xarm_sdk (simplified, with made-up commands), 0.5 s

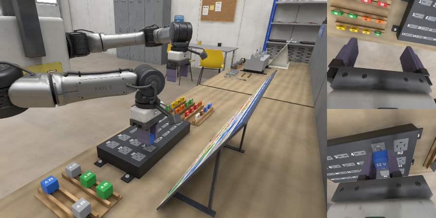R 616 24 88, 0 0 -100, 1 -100 0, 27. L 532 343 194, 0 0 -100, 0 -100 0, 94. Base. Camera 928 -386 409, -49 77 -41, 84 55 3
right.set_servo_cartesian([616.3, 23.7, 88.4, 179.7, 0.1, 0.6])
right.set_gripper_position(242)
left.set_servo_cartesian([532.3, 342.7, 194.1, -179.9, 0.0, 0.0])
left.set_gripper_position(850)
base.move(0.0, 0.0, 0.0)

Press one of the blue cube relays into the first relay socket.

right.set_servo_cartesian([617.9, 29.7, 79.8, 179.8, -0.1, 0.6])
right.set_gripper_position(5)
left.set_servo_cartesian([532.2, 342.1, 193.3, -180.0, 0.0, 0.0])
base.move(-0.1, 0.1, 0.0)
